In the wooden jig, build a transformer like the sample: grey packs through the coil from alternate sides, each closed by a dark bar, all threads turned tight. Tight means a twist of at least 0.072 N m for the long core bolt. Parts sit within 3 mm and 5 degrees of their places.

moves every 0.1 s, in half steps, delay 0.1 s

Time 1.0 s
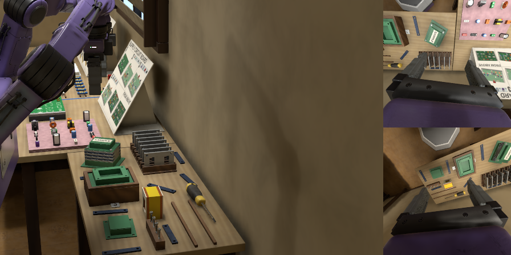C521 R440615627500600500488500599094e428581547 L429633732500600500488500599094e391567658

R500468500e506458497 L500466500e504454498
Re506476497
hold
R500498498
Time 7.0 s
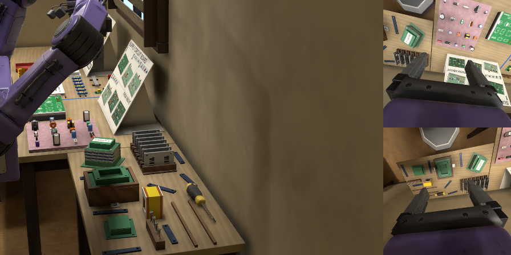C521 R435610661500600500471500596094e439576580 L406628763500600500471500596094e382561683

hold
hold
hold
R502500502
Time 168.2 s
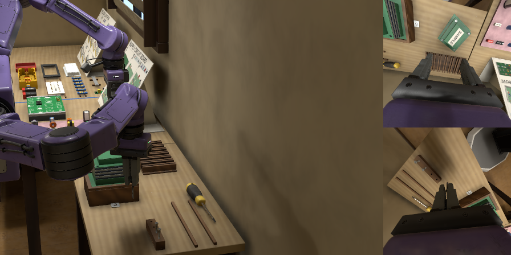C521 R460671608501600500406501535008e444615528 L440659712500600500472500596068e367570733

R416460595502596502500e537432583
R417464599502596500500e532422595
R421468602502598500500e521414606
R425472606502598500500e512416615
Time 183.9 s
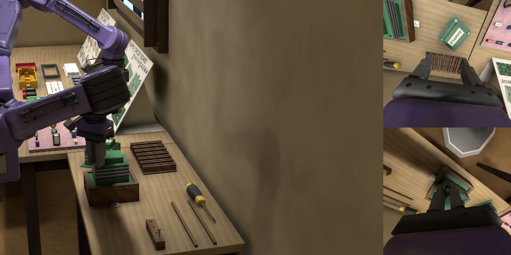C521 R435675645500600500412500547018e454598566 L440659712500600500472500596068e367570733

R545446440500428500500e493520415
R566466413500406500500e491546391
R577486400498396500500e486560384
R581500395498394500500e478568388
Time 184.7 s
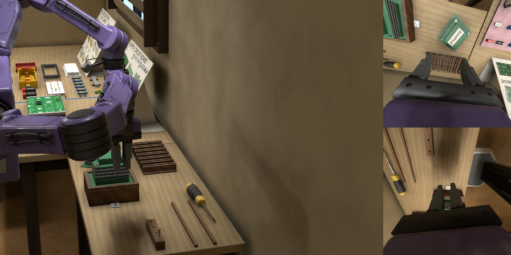C521 R459670615500600501421500439018e447616531 L440659712500600500472500596068e367570733

R579530394498394498500
R579536396498394498500
R577540400498392500500
R575550404498394500500
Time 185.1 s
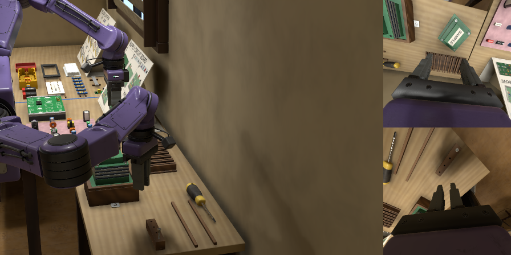C521 R473676597500600501474501404018e439623520 L440659712500600500472500596068e367570733

R568560413498400498500
R548566438498422498500
R525562464498450498500
R509542485500476500500
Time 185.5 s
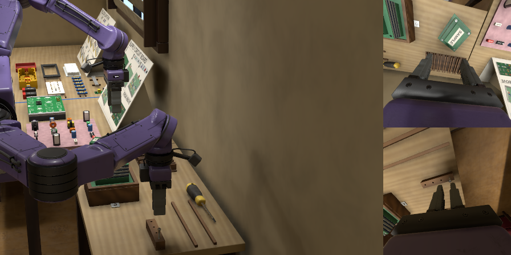C521 R483686585500600500523500403018e435628517 L440659711500600500472500596068e367570733

R502520496500490500500
hold
hold
hold
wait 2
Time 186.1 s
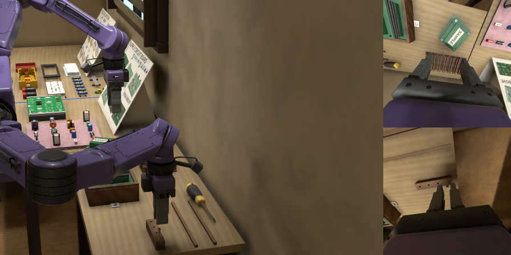C521 R483689585500600500528500404018e435628517 L440659712500600500472500596068e367570733

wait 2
R500518500e498512500
R500534500
R500538500
R502528500
hold
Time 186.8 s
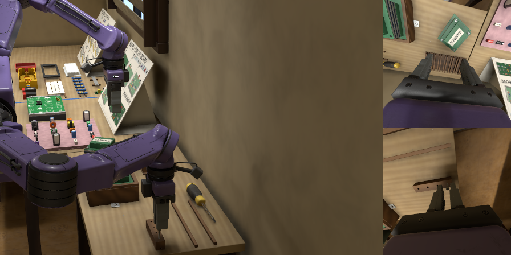C521 R483694585500600500528500404018e435630517 L440659712500600500472500596068e367570733

R500506500
hold
hold
hold
R500500500500500500482
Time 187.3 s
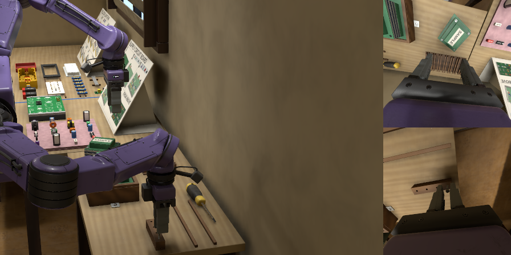C521 R483695585500600500528500404018e435631517 L440659712500600500472500596068e367570733

hold
hold
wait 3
R500480500
R500460500
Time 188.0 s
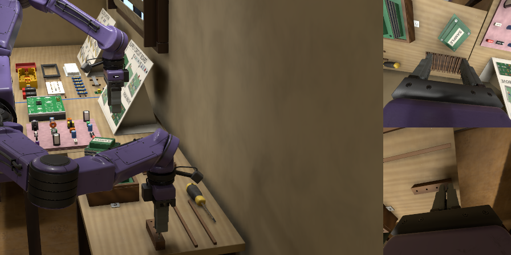C521 R483695585500600500528500404008e435630517 L440659712500600500472500596068e367570733

R500440500
R498430502
R492416517500492500500
R485406537500486500500
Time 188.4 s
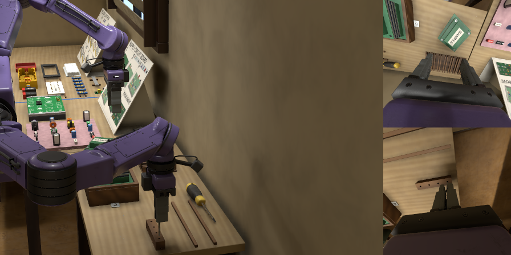C521 R483684585500600500528500404008e435627517 L440659712500600500472500596068e367570733

R479400558500480500500e530474527
R474400574498478502500e543470542
R469406584500476502500e548468552
R466410589500476500500
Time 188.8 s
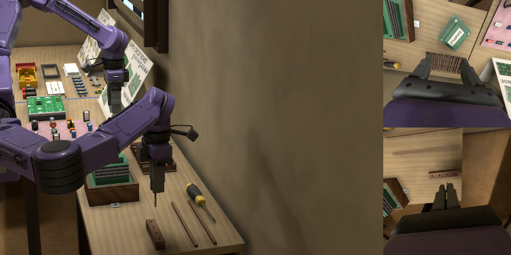C521 R479667595500600500539500408008e441622523 L440659712500600500472500596068e367570733

R464414593500476500500
R464416597500478500500
R461420599500478500500
R461426601500478500500
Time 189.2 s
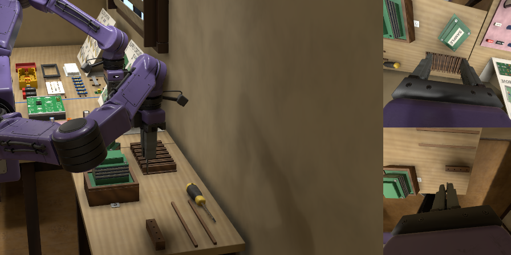C521 R473652612500600500552500414008e449613535 L440659712500600500472500596068e367570733

R461432605502476500500e532454589
R459438609502476500500e528456597
R458446613502476500500e523460602
R456454615500476500500e517462608
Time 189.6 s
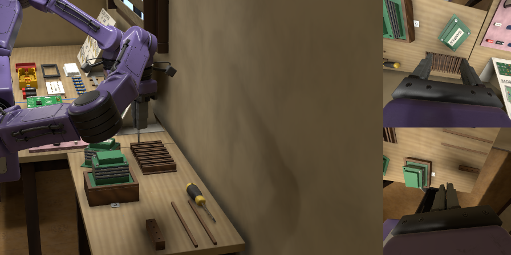C521 R466640630500600500563500423008e454604552 L440659712500600500472500596068e367570733

R454468618502478500500e512472611
R454486618502478500500e509484611
R456514617502476500500e509508607
R461544607502476500500
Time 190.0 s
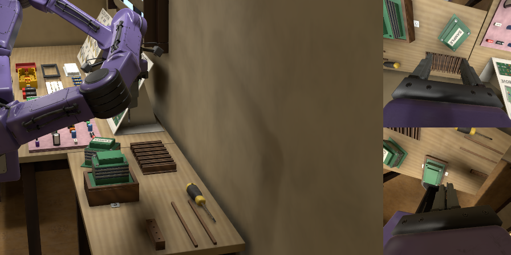C521 R458635651500600499574500432008e455600572 L440659712500600500472500596068e367570733

R468578590502476500500
R476602568502478500500
R484616543502478500500e517584536
R490618523502478498500e517590517
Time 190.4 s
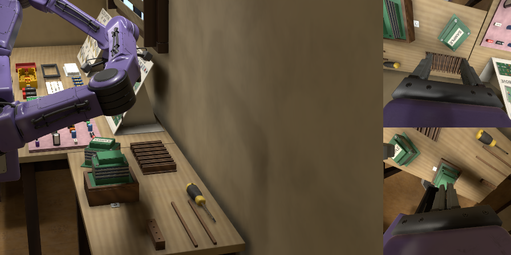C521 R452648666500600499583500444008e457610584 L440659712500600500472500596068e367570733

R495604510502484498500
R498582504502490500500
R500550502
hold
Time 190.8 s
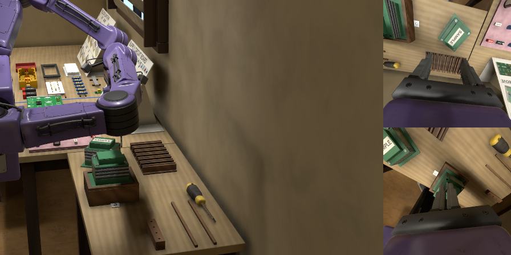C521 R451665668500600500587500451008e459621585 L440659712500600500472500596068e367570733

hold
hold
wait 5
R500506500
R500512500
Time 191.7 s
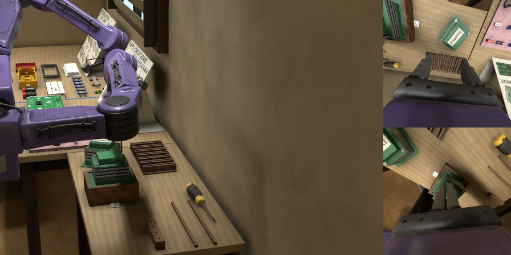C521 R451667668500600500587500452008e459622585 L440659712500600500472500596068e367570733

R500518500498500498500
R500518500
hold
hold
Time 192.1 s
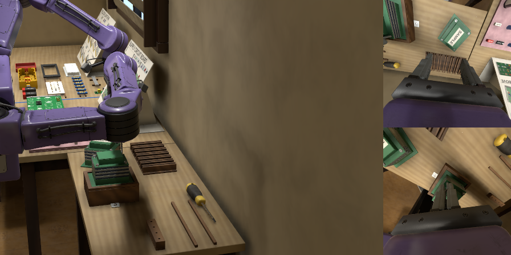C521 R451670668500600499587499452008e459623585 L440659712500600500472500596068e367570733

R500502498
hold
hold
R500518500
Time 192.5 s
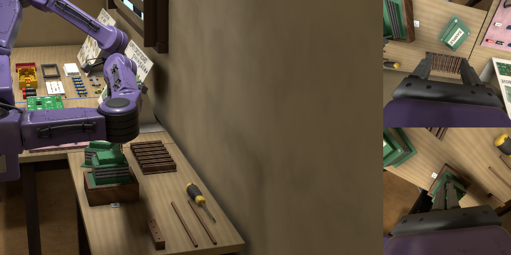C521 R451670668501600499587499452008e459623585 L440659712500600500472500596068e367570733

R500532500e502528498
R500532500
hold
hold
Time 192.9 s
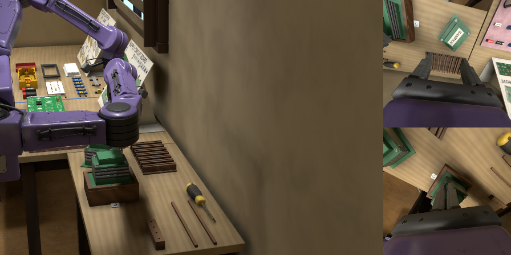C521 R451675668500600499587499452008e459627585 L440659712500600500472500596068e367570733

hold
R500510500
R500520500
R500524500
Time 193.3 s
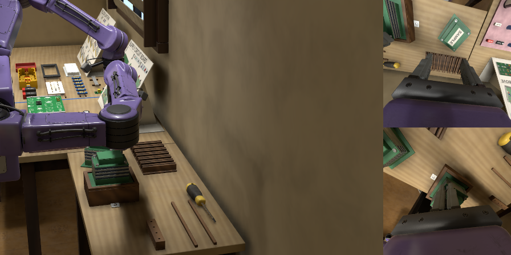C521 R451676668501600499587499452008e459628585 L440659712500600500472500596068e367570733

R500520500
hold
hold
R500500500
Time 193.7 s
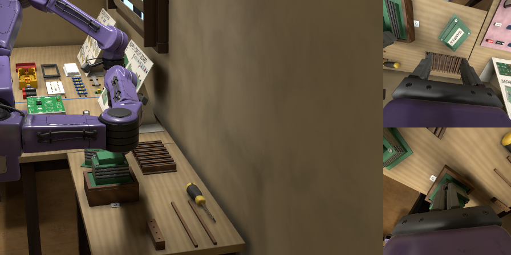C521 R451679668501600499587499452008e459629585 L440659712500600500472500596068e367570733

hold
hold
R500500500500500500510
hold
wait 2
